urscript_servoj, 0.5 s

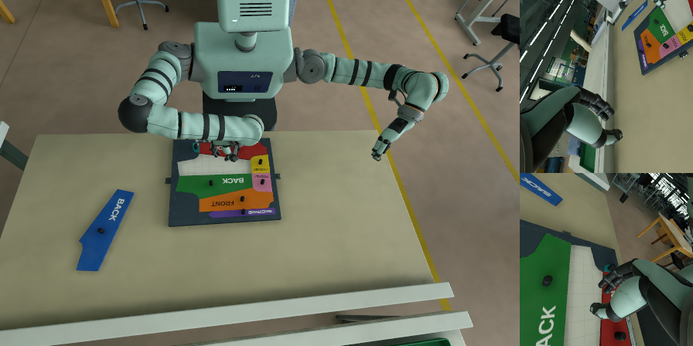R joints 115 42 -88 115 -105 127 1, 373 -93 909, 13 2 -99, -63 -77 -10, 24, tips 13 20 104, 20 58 105, 6 57 105. L joints 41 91 10 104 -101 95 122, 493 366 1084, 28 9 -96, -56 83 -9, 24, tips 13 -21 104, 20 -58 106, 6 -58 105. Torso joints 155. Base. Camera 852 -103 1692, -46 15 -88, 12 99 11
servoj([2.0060, 0.7408, -1.5298, 2.0089, -1.8379, 2.2096, 0.0104]) # right
rq_move(178) # right
set_thumb([0.013, 0.020, 0.104]) # right
set_index([0.020, 0.058, 0.105]) # right
set_middle([0.006, 0.057, 0.105]) # right
servoj([0.7144, 1.5837, 0.1823, 1.8186, -1.7695, 1.6564, 2.1217]) # left
rq_move(179) # left
set_thumb([0.013, -0.021, 0.104]) # left
set_index([0.020, -0.058, 0.106]) # left
set_middle([0.006, -0.058, 0.105]) # left
set_torso([0.155])
set_base([0.000, 0.000, 0.0000])

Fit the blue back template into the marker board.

servoj([2.2211, 1.0004, -1.8987, 2.1313, -2.2276, 2.0499, -0.5967]) # right
rq_move(179) # right
set_index([0.020, 0.057, 0.105]) # right
servoj([0.7143, 1.5843, 0.1816, 1.8171, -1.7694, 1.6567, 2.1202]) # left
rq_move(178) # left
set_index([0.020, -0.058, 0.105]) # left
set_base([0.000, 0.000, 0.0003])
